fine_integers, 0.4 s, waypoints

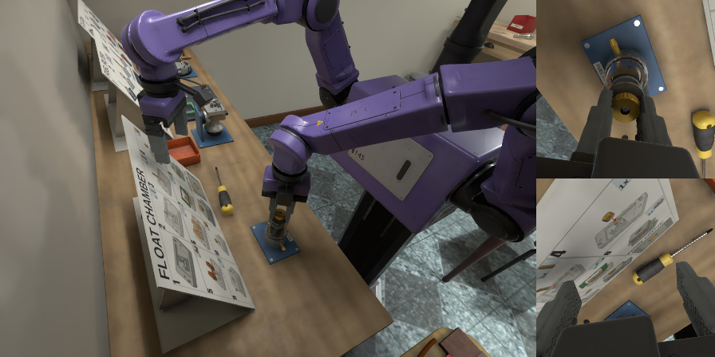R 576 -224 232, 0 0 -100, -62 -79 0, 94. L 400 -24 116, -1 0 -100, 80 -60 0, 26. Base. Camera 658 273 603, -41 -58 -70, -86 50 9
57559,-22380,23170,-29681,10270,-37,9400,39961,-2399,11592,28117,13991,-100,2599,0,0,0

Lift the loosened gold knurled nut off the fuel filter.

57522,-22391,23148,-29675,10267,-43,9400,39983,-2442,12109,24962,19123,17,2001,18,-3,-4
